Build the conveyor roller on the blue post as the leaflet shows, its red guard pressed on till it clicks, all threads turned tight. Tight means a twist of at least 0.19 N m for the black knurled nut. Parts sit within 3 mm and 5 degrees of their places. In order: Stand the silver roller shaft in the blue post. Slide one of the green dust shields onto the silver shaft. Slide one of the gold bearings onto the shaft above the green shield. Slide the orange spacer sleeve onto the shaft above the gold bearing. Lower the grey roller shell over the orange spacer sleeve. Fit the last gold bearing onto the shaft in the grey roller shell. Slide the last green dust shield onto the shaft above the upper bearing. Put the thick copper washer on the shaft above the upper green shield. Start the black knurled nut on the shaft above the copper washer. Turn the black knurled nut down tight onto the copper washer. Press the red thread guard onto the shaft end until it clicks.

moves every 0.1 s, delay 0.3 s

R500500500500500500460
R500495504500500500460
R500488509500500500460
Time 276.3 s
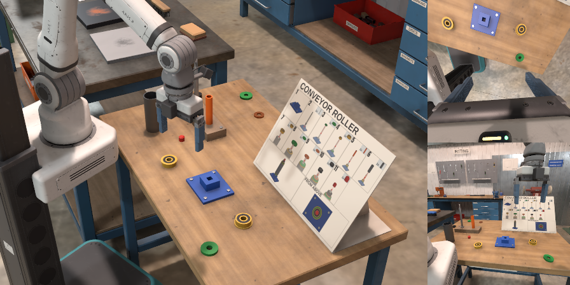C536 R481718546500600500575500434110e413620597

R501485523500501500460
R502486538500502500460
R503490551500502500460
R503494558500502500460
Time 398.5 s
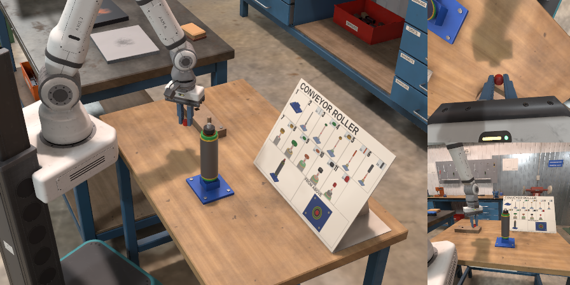C536 R480759628500600500407500536018e429624619

R516460457499496500500
R517461456499496500500
R517464454499497500500
R518468453499497501500
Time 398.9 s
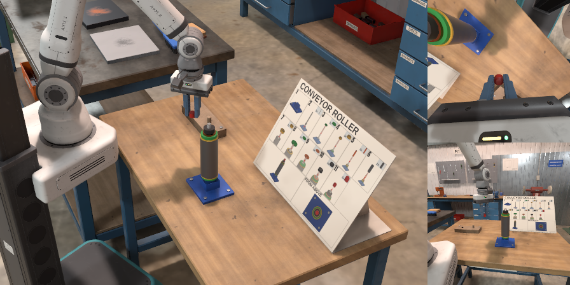C536 R487740610500600501405500530018e417620611

R517477456
R514487463500499500500
R509500475
R505508487499499500500
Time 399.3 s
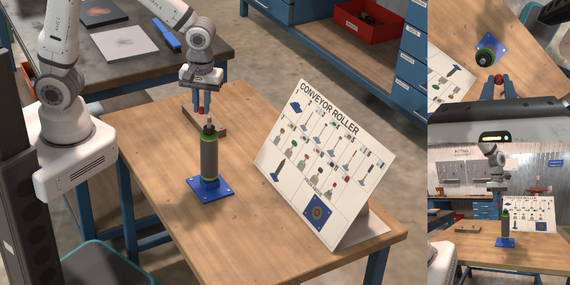C536 R495726588500600500404500526018e417620607

R503508495
hold
hold
hold
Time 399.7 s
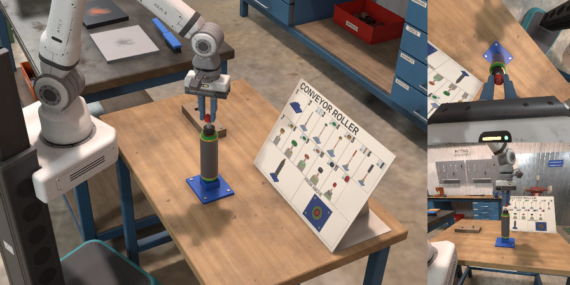C536 R497728583500600500403500525018e421621604

R501504502
R501508504
R501508503
R501507501
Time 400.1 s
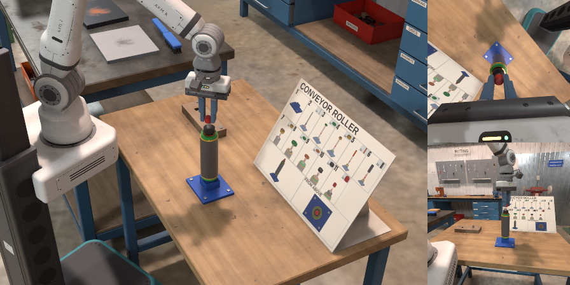C536 R497729583500600500403500525018e421621604

R500506500
R500507500
R500507500
R500506500
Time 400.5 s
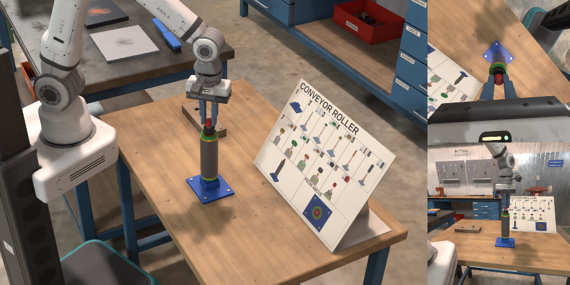C536 R497732584500600500403500525018e423622604

R499509500
R499511500
hold
hold
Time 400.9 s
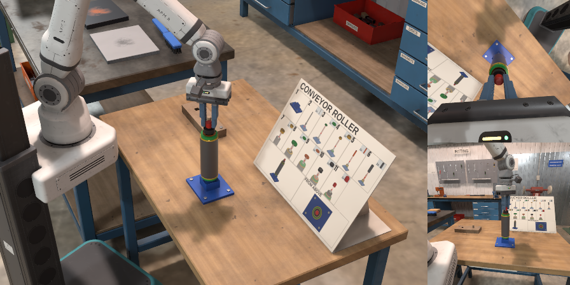C536 R497733584501600500403501525018e424622604

R499507500
R499505500
R500502500
R500500500
R500499500
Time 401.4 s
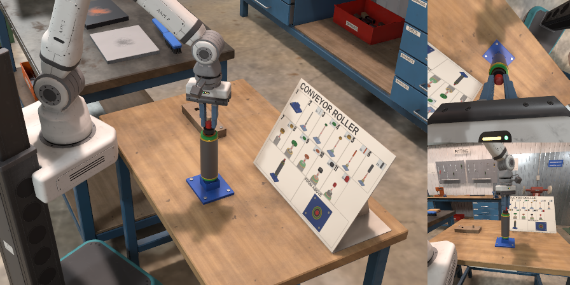C536 R497733584500600500403501525018e423622604

hold
hold
R499499500500500500522
hold
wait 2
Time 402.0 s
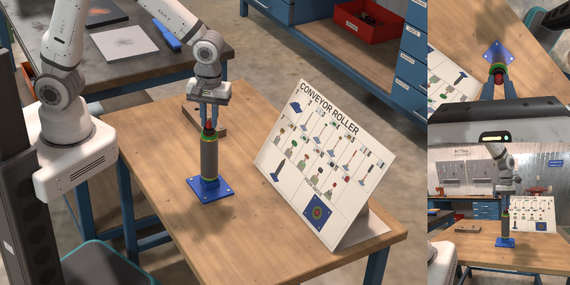C536 R497733584500600500403500525018e423622604

hold
hold
R500496500
R500488500
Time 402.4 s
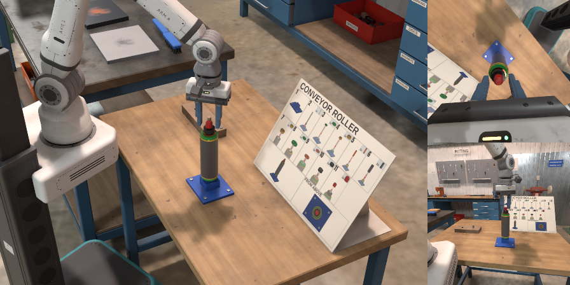C536 R497733584500600500403500525040e423622604

R500478500
R500469500
R500465500
R500464500
R500468500
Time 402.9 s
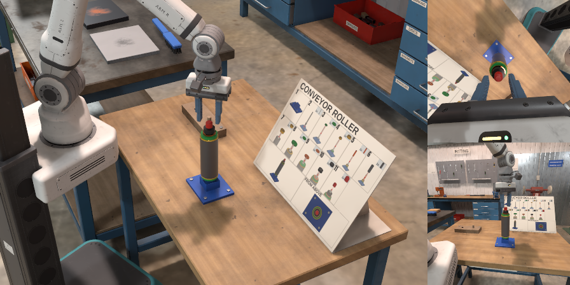C536 R497726584500600500403500525040e419621605

R501476500
R501486500
R500494500
hold
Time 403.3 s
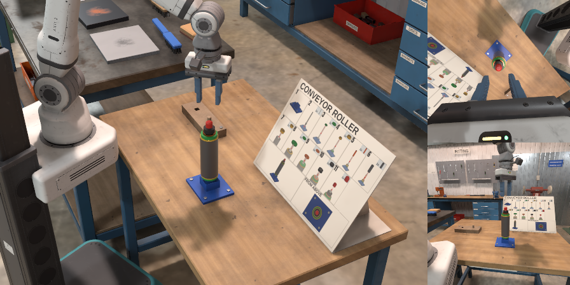C536 R497711584500600500403500525040e413619606

hold
hold
hold
hold
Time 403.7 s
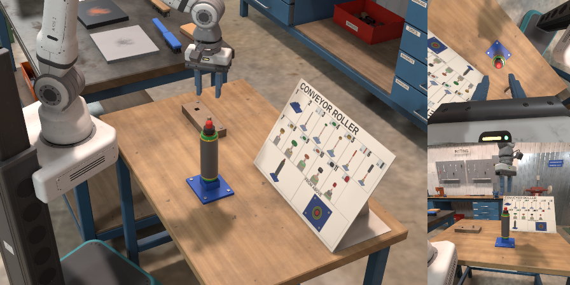C536 R497709584500600500403500525040e413619607

hold
hold
hold
hold
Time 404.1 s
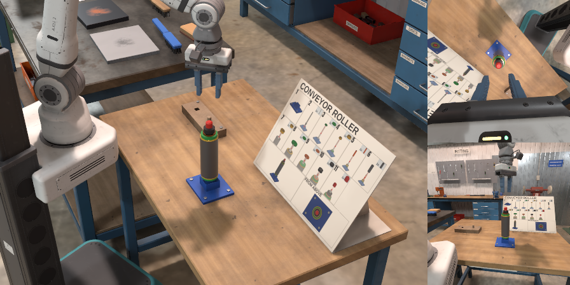C536 R497709584500600500403500525040e413619607

hold
hold
hold
hold
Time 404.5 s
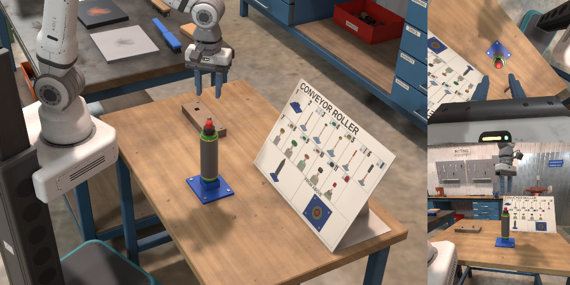C536 R497709584500600500403500525040e413619607

done
